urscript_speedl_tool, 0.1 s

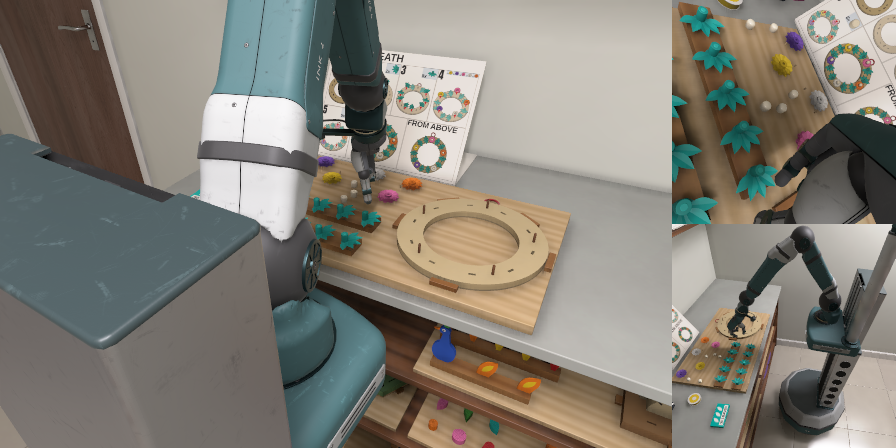R 46 477 818, 9 96 -26, 6 25 97, 15, tips 15 25 124, 16 68 125, 6 43 74. Base. Camera 595, -2 56 83, 100 3 0

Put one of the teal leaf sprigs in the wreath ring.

speedl(in_tool([-0.010, 0.110, 0.062, 0.00, 0.00, 0.00]), a=5)
rq_move(214)
set_thumb([0.000, 0.000, 0.000])
set_index([0.000, 0.000, 0.000])
set_middle([0.000, 0.000, 0.000])
set_base([0.000, 0.000, 0.00])
